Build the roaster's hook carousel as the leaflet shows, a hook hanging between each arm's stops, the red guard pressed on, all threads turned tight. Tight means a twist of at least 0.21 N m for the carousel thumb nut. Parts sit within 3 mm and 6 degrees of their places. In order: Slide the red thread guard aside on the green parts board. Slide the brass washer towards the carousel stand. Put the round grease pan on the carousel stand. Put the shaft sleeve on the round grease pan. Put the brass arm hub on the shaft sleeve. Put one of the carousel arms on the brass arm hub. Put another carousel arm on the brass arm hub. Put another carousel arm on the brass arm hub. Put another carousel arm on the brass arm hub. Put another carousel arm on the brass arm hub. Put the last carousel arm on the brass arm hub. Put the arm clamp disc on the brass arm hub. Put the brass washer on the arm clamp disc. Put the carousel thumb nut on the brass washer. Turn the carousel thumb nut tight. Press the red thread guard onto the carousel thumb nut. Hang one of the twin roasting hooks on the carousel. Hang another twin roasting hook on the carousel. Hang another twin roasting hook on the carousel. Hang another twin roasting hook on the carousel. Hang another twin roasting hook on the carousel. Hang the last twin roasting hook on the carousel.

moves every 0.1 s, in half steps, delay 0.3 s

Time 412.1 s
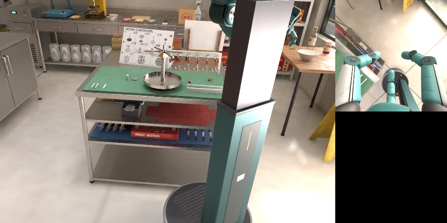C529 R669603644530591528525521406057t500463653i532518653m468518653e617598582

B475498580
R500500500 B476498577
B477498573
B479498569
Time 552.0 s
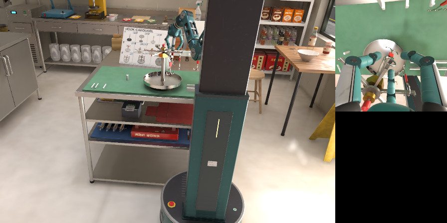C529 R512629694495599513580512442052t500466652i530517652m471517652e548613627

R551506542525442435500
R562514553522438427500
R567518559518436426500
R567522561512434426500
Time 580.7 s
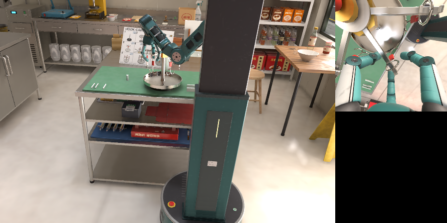C529 R480633650512599501490502401051t500466652i529517652m470517652e520612604

R508472531515534543500
R514480555513554557500
R520482570509564565500
R523482576508568570500
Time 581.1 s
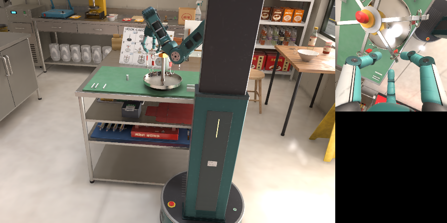C529 R480619651503599514488515402051t500466652i529517652m470517652e518611604

R527486577508568570500
R529488579506570570500
R535490577502570570500
R541492574500568568500
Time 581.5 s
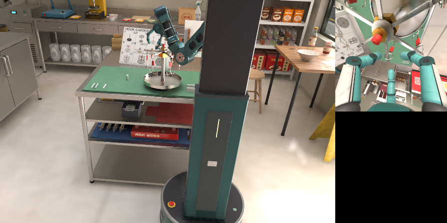C529 R483615665467590529441505419051t500466652i529517652m470517652e526614609

R553498573498570569500
R562502569496572569500
R574508564494572567500
R583512559493572565500
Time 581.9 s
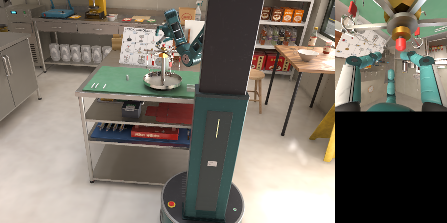C529 R491612685447562558415461464051t500466652i529517652m470517652e535618612

R588516552491574565500
R592520548491574565500
R594524544491574565500
R595528538491574565500
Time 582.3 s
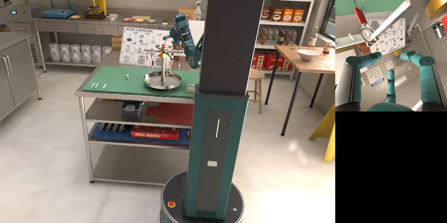C529 R508613699460541582438422509051t500466652i529517652m470517652e545621613

R594530534493574563500
R594532532495574565500
R592532530495574565500
R590532526498572567500
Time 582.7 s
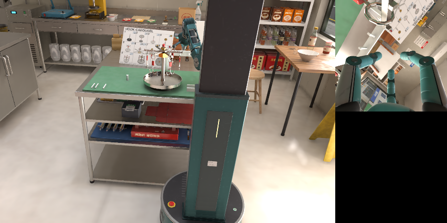C529 R530619709492534594496406534051t500466652i529517652m470517652e552623612

R589530524500572566500
R587528522500572568500
R585526521500570568500
R582526517502568568500
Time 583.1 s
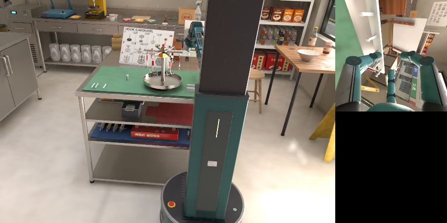C529 R548625714521539590550417524051t500466652i529517652m470517652e558623613

R580524517502568570500
R580524515504568572500
R578524513504566572500
R574524512504564574500
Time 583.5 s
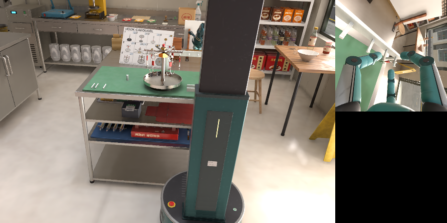C529 R569632719542558570590460480051t500466652i529517652m470517652e564622616

R561522509504560572500
R547522507504552568500
R531524505504538554500
R514530502502522532500
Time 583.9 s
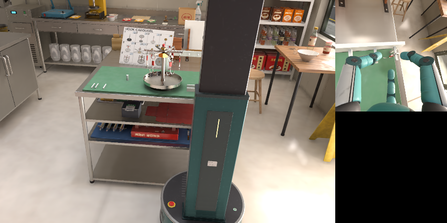C529 R586638721533579552576510436051t500466652i529517652m470517652e571621619

R504528500500510514500
hold
hold
hold
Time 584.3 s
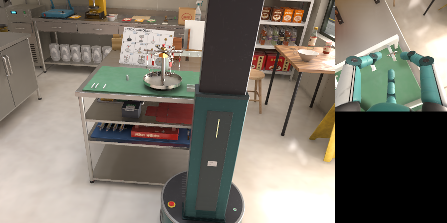C529 R591644722517587547551533420051t500466652i529517652m470517652e576620620

hold
R500516500502500498500
R498530500
R498534500
R498532502500498500500t500501500i499499500m502499500
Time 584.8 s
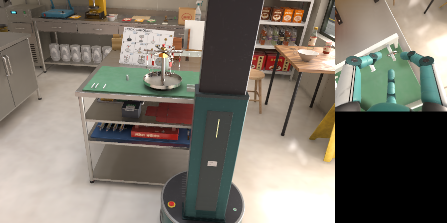C529 R591645722517587547550533420051t500466652i529517652m470517652e576620619

R500534504t500504499i496497499m504498499
R503534506t500502500i498499500m502499500
R507532507t500504500i496498500m504498500
R509530509t500506501i497498501m505497501
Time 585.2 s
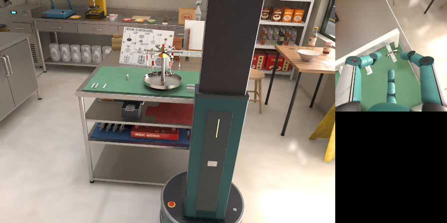C529 R591652722517586547551533421051t500466652i529517652m470517652e576621617

R511524511t500504500i496498500m508495500
R512518513t500506500i494497500m505497500
R509510511t500505500i491495500m505497500
R507504507t500505500i496497500m504498500
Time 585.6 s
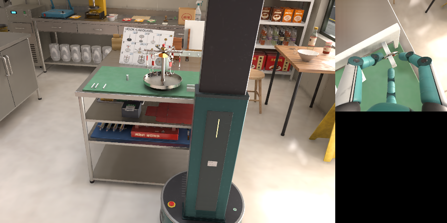C529 R592659724517586547551533421041t500472652i525514652m475515652e576621618

Rt500505500i495497500m504497500
R502500500t500503500i499499500m502499500
Rt500504499i494497498m505497498
R502500500t500502500i498499500m502499500
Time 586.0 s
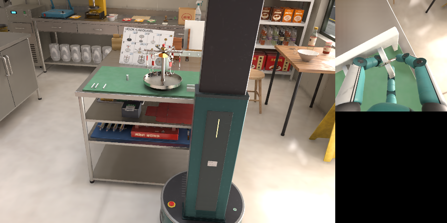C529 R594662726517586548551533421026t500478653i518510653m481511653e578619620

Rt500501499i498499499m502499499
Rt500505498i494497497m506497497
Rt500501500i501500500m500500501
Rt500503499i496498499m503498499
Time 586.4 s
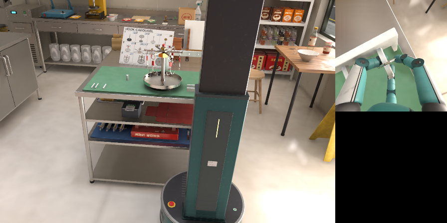C529 R594662726517586548551534421018t500482652i514508652m485509652e578619620

Rt500505498i493496497m507496497
Rt500509496i488493494m512493493
Rt500498501i503502501m498501501
Rt500501500i501501501m500500501
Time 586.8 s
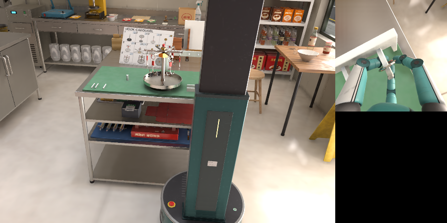C529 R595662726517586548551533421012t500485651i512507651m487507652e578619621

Rt500504498i497498498m504498498
Ri494497497m506497497
Rt500501500i498499500m503499499
Rt500502500i498499500m503498499
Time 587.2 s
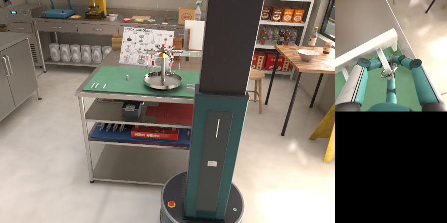C529 R595662726517586548551533421007t500486651i509505650m490506650e578619621

R500498500t500504499i496498499m505497498
R500488500t500505498i495497497m505497497
R500478498t500506498i494497497m507496497
R498480486492500501500
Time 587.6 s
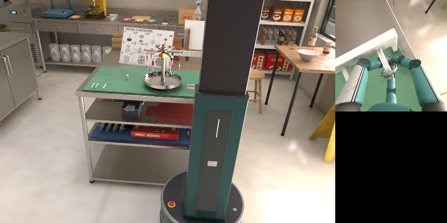C529 R595662726517586548551534421005t500487651i508505650m491505650e578619621

R499490470484500502500t500506497m507496496
R498488462478500500500m507495496
R497486460474500501500i494497497
R498482464474502503500t500507497i493496496m509494495
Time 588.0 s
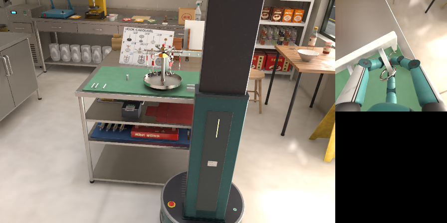C529 R594658725517587546551532420003t500488651i507504650m492505651e578619620

R498484468478502502500t500508496i492495495m510494494
R500488480486500500500m510494494
hold
Rm509494494
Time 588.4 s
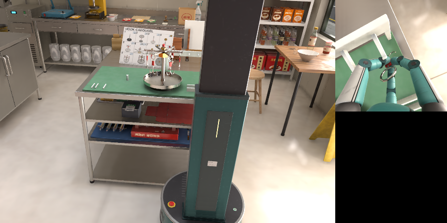C529 R594656716516594530550518416002t500488651i506504650m492505651e578619621

hold
hold
hold
R498500502m509493494
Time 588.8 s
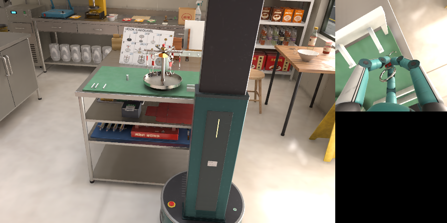C529 R594654713516596524550513415002t500488651i506503650m492505651e578618622

Rm509493494
Ri493496496m509493494
Rm509493494
Rm509493494
Rm509493494
R484496500498498502500m509493494
R453492497494494505500m509493494
R421484499491490507500m509493494
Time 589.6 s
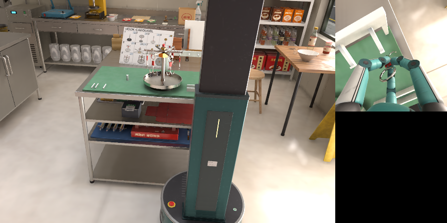C529 R594654713516596524550513415002t500488651i506503650m492504650e578618623

R396480502487488510500m508493494
R380480508487490512500m508492494
R377482512489492509500m508492494
R377482514493492509500m508492494
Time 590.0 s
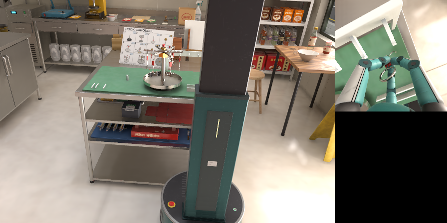C529 R587653713513597522553512416002t500488651i506503650m492504650e575617624

R379480514495494509500m508492494
R379478514495494509500m508492494
R377478514497496506500m508492494
R377478512501496506500m508492494
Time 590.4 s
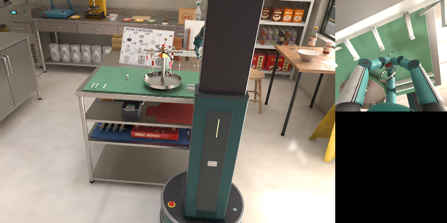C529 R561649715505599514558509419002t500488651i506503650m492504650e566613630

R376478510503496508500m508492494
R378478508503498508500m508492494
R380476506505498506500m508492494
R379474502509496505500t499509495m508492494
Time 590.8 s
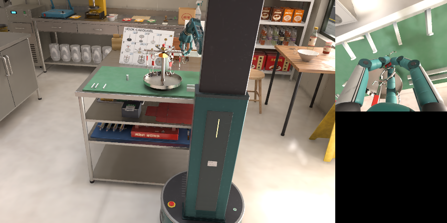C529 R530644718499599511561510421002t500488651i506503650m492504650e555607636

R377474498509496507500i494496496m508492494
R382478485508494503500i494496496m508491494
R392484470508492497500i494496496m508491494
R420494455503488488500i494496496m508491494
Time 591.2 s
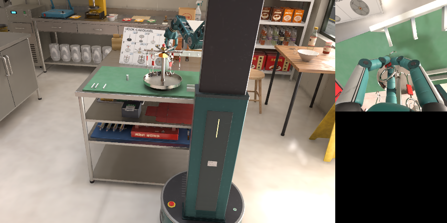C529 R504639720494599514562515423001t500488651i506503650m492504650e542601639

R467504443496484478500i494496496m508491494
R502508443494488479500i494496496m508491494
R517506452t499509496i494496496m508491494
R517500470i494496496m508491494
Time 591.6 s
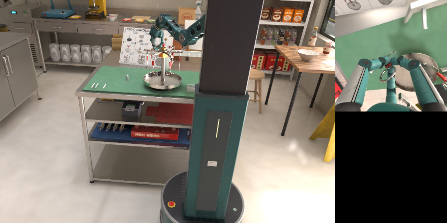C529 R481636714496598518567516428001t500489651i506503650m492504650e530596636

R509500487i494496496m508491494
Rt499509495i494496496m508491494
R498500500t499509495i494496496m508491494
Rt499509495i495496496m508491494
